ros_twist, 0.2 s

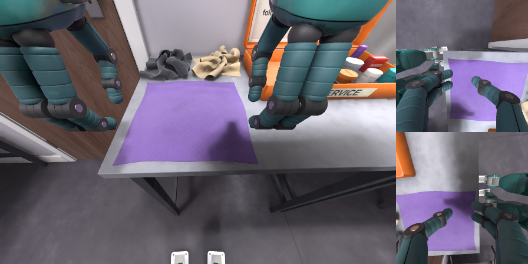R 321 -84 97, 1 0 -100, -100 1 -1, 34, tips 0 -26 145, 12 25 147, -12 25 146. L 320 124 94, 0 0 -100, 100 -1 0, 34, tips 0 26 145, 12 -24 146, -12 -24 146. Base. Head 0 52. Camera 183 0 213, 61 0 -79, 0 -100 0

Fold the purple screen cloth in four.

right_twist: {linear: {x: -0.026, y: 0.006, z: -0.121}, angular: {x: 0.00, y: 0.00, z: 0.00}}
right_gripper: {position: 0.033}
right_thumb: {thumb_x: 0.000, thumb_y: 0.000, thumb_z: 0.000}
right_index: {index_x: 0.000, index_y: 0.000, index_z: 0.000}
right_middle: {middle_x: 0.000, middle_y: 0.000, middle_z: 0.000}
left_twist: {linear: {x: -0.028, y: 0.000, z: -0.119}, angular: {x: 0.00, y: 0.00, z: 0.00}}
left_gripper: {position: 0.034}
left_thumb: {thumb_x: 0.000, thumb_y: 0.000, thumb_z: 0.000}
left_index: {index_x: 0.000, index_y: 0.000, index_z: 0.000}
left_middle: {middle_x: 0.000, middle_y: 0.000, middle_z: 0.000}
cmd_vel: {linear: {x: 0.000, y: 0.000}, angular: {z: 0.00}}
head: {pan: 0.00, tilt: 0.00}
